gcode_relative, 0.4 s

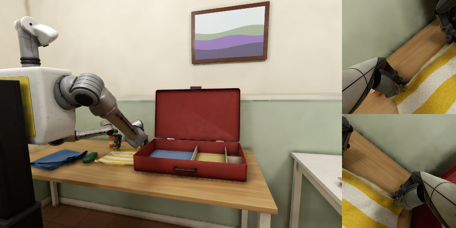R 785 -112 41, 1 0 -100, 100 5 1, 0, tips 18 45 135, 27 54 136, 5 53 135, -11 52 132. L 770 100 35, 0 0 -100, -100 4 0, 0, tips 17 -43 135, 25 -53 135, 9 -54 135, -12 -51 132. Base. Camera -506 -756 509, 95 29 -14, 29 -96 -2

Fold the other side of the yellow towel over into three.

T1 G91 G1 X-16.2 Y-1.3 Z26.2 A-0.4 B0.4 C0.0 S0.1
T1 M100 (thumb) 0.0 0.3 -1.0
T2 G91 G1 X-14.4 Y-1.0 Z22.7 A0.0 B0.4 C-0.5 S0.0
